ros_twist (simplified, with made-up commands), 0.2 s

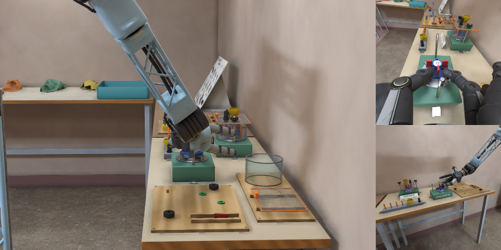R 520 -138 98, 33 84 -43, 94 -35 4, 17, tips 0 -21 176, 30 122 159, 0 19 178, -30 120 161. Camera 5 -1648 484, 31 93 -20, 95 -31 0

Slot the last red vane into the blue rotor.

twist: {linear: {x: -0.004, y: 0.000, z: 0.059}, angular: {x: -0.04, y: 0.01, z: -0.07}}
gripper: {position: 0.017}
thumb: {thumb_x: 0.000, thumb_y: 0.000, thumb_z: 0.000}
index: {index_x: 0.000, index_y: 0.005, index_z: -0.002}
middle: {middle_x: 0.000, middle_y: 0.000, middle_z: 0.000}
ring: {ring_x: 0.000, ring_y: 0.000, ring_z: 0.000}
